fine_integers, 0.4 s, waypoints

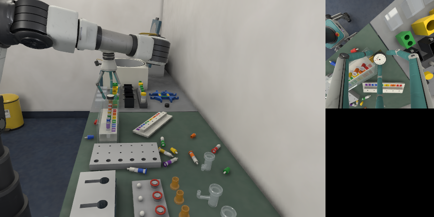R 461 -373 111, -1 -1 -100, 43 -90 1, 48, tips 0 -31 200, 26 15 199, -26 16 199. Base. Camera -654 -456 541, 90 -17 -40, -16 -98 8
46107,-37336,11106,30546,6871,-118,4814,0,-3062,19963,2598,1523,19904,-2636,1569,19941,0,0,0

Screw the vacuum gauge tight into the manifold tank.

45895,-37441,11146,22696,21549,-23,4834,0,-3007,19916,2598,1563,19901,-2647,1560,19953,5,9,-1
